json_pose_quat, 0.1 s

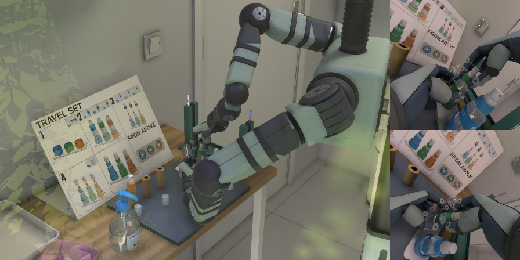R 456 -4 101, 1 1 -100, 90 -44 0, 19, tips 12 22 104, 21 54 106, 5 54 105, -8 36 47. L 458 1 70, -20 -98 -5, -98 20 1, 24, tips 11 -21 104, 20 -57 105, 3 -58 105, -9 -36 47. Base. Camera -63 1332 953, 33 -81 -48, -93 -37 0
{"right": {"position": [0.456, -0.004, 0.101], "rotation": [0.002, -0.848, -0.530, -0.004], "gripper": 0.019, "thumb": [0.012, 0.022, 0.104], "index": [0.021, 0.054, 0.106], "middle": [0.005, 0.054, 0.105], "ring": [-0.008, 0.036, 0.047]}, "left": {"position": [0.458, 0.001, 0.070], "rotation": [0.534, 0.462, -0.559, 0.433], "gripper": 0.024, "thumb": [0.011, -0.021, 0.104], "index": [0.020, -0.057, 0.105], "middle": [0.003, -0.058, 0.105], "ring": [-0.009, -0.036, 0.047]}, "base": [0.000, 0.000, 0.000]}

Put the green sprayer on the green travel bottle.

{"right": {"position": [0.455, -0.003, 0.098], "rotation": [0.002, -0.797, -0.604, -0.001], "gripper": 0.021, "thumb": [0.012, 0.019, 0.104], "index": [0.020, 0.055, 0.106], "middle": [0.005, 0.056, 0.105]}, "left": {"position": [0.459, 0.000, 0.069], "rotation": [0.534, 0.463, -0.560, 0.433], "gripper": 0.010, "thumb": [0.015, -0.059, 0.085], "index": [0.017, -0.037, 0.098], "middle": [0.004, -0.039, 0.097]}}
